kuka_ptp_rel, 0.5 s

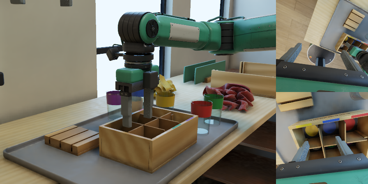R joints 79 39 -79 110 83 -96 84, 534 -144 93, -1 0 -100, -22 -97 0, 74. L joints 119 24 -97 84 116 -98 59, 602 92 355, 0 0 -100, 0 -100 0, 110. Torso joints 546. Base. Camera 255 534 331, 37 -90 -23, -92 -38 1

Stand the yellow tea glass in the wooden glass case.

R: PTP_REL {A1 2.15, A2 10.19, A3 2.87, A4 1.63, A5 3.87, A6 -2.04, A7 -23.36}
